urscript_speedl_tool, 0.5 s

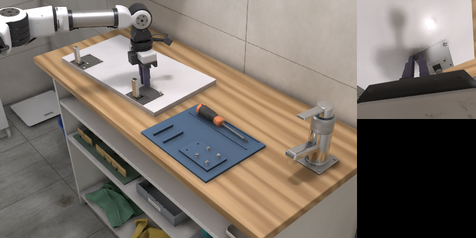R -135 740 1286, 0 100 0, 47 0 -88, 13. Camera 778, -2 57 82, 100 4 0

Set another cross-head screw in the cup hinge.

speedl(in_tool([-0.001, 0.005, -0.030, 0.00, 0.00, -0.12]), a=5)
rq_move(226)
